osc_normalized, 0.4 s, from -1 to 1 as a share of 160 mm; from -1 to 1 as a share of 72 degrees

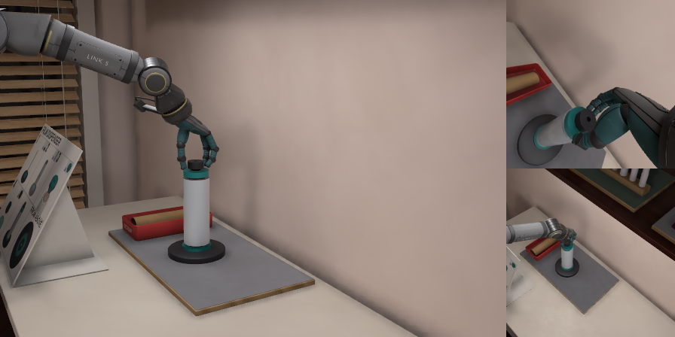R 653 -20 982, -2 -1 -100, 99 16 -2, 44, tips 13 10 105, 18 67 105, 3 67 105. Base. Camera 148 -1105 1241, 50 84 -22, 86 -51 1

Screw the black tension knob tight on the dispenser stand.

[-0.001, -0.002, 0.009, 0.003, -0.005, 0.446, 0.19, 0.001, 0.050, 0.000, 0.000, -0.048, 0.000, 0.006, -0.044, 0.000, 0.000, 0.000, 0.000]
